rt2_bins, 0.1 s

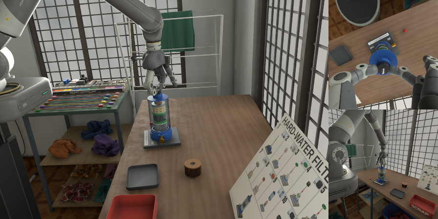R 575 237 1059, 0 0 -100, 25 97 0, 24, tips 0 -25 157, 30 109 168, 0 22 159, -30 111 168. Base. Camera 844 -839 1437, -21 90 -38, 98 19 -8

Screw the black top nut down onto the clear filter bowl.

0 128 128 128 128 128 86 239 128 128 128 128 126 129 128 128 128 128 126 129 128 128 128
